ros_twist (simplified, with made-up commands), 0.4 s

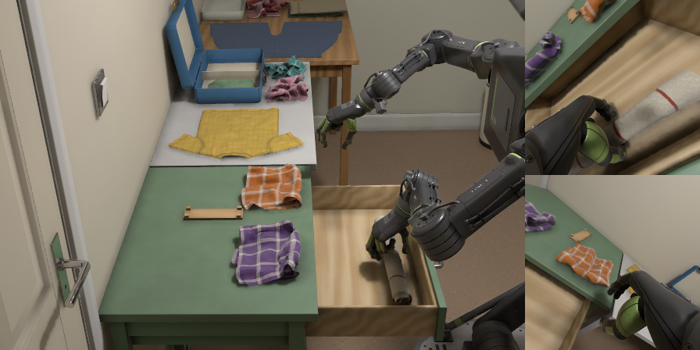R 477 -269 887, 18 -1 -98, 98 0 18, 42, tips 15 18 124, 24 75 125, 6 75 125, -10 40 67, -21 39 60. L 338 8 705, -21 0 -98, -98 -1 21, 56, tips 15 -12 124, 24 -84 125, 6 -82 125, -10 -40 66, -22 -39 60. Base. Camera 587 1552 1828, 5 -87 -50, -100 -4 -3

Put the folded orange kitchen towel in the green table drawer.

right_twist: {linear: {x: -0.001, y: 0.001, z: 0.001}, angular: {x: 0.00, y: 0.00, z: 0.00}}
right_gripper: {position: 0.042}
right_thumb: {thumb_x: 0.000, thumb_y: 0.000, thumb_z: 0.000}
right_index: {index_x: 0.000, index_y: 0.000, index_z: 0.000}
right_middle: {middle_x: 0.000, middle_y: 0.000, middle_z: 0.000}
right_ring: {ring_x: 0.000, ring_y: 0.000, ring_z: 0.000}
right_little: {little_x: 0.000, little_y: 0.000, little_z: 0.000}
left_twist: {linear: {x: 0.049, y: 0.000, z: 0.160}, angular: {x: -0.01, y: -0.12, z: 0.00}}
left_gripper: {position: 0.055}
left_thumb: {thumb_x: 0.000, thumb_y: 0.000, thumb_z: 0.000}
left_index: {index_x: 0.000, index_y: 0.000, index_z: 0.000}
left_middle: {middle_x: 0.000, middle_y: 0.000, middle_z: 0.000}
left_ring: {ring_x: 0.000, ring_y: 0.000, ring_z: 0.000}
left_little: {little_x: 0.000, little_y: 0.000, little_z: 0.000}
cmd_vel: {linear: {x: 0.000, y: 0.000}, angular: {z: 0.000}}
